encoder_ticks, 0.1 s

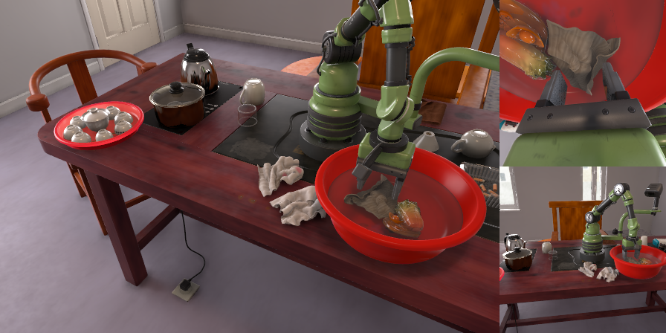R joints -52 44 117 -5 22 33, 173 227 80, 0 1 -100, 23 -97 -1, 60. Camera 784 471 593, -56 -57 -60, -69 72 -4
1451,2548,3380,1996,2297,2421,60

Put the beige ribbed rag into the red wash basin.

1451,2548,3380,1996,2297,2421,60
